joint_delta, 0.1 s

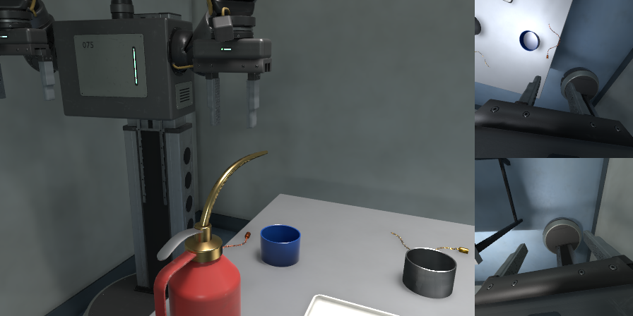R joints 147 -9 -132 99 -29 48 -156, 457 15 223, 0 0 -100, 0 -100 0, 110. L joints -34 139 25 97 -65 37 126, 499 460 198, -1 0 -100, -8 -100 0, 50. Torso joints 665. Camera 1070 630 302, -92 -27 -27, -27 96 -1

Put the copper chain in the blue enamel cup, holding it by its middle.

R500501500501500500500500 L409514518453551466490478
